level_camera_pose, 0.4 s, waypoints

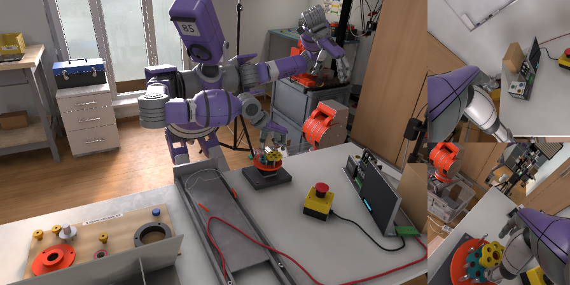R 209 565 922, 6 100 -4, 94 -5 34, 42, tips 15 8 124, 15 86 125, 6 43 74, -10 40 66. L 427 353 1104, 0 100 0, -69 0 72, 96, tips 15 12 123, 21 -106 124, 4 -106 125, -13 -107 122. Base. Camera 688, -1 50 87, 100 1 0
R552641480506600496594495534042t500500500i500500500m500500500r500500500 L607588526500600500431500572096t500500500i500500500m500500500r500500500 B500500500

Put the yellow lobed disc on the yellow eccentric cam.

R553645480506600496594495534042t500499500i500501500
